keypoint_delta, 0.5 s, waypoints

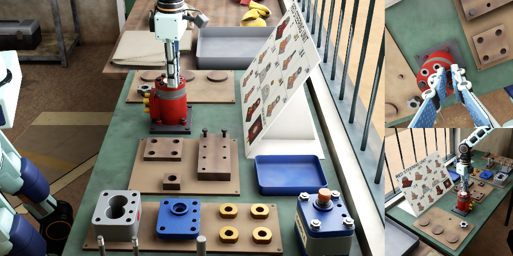R -61 559 1126, -1 100 0, -19 0 -98, 12. Base. Camera 1527, -1 53 85, 100 2 0

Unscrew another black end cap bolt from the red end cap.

R500499506477500488528500512 B500500500
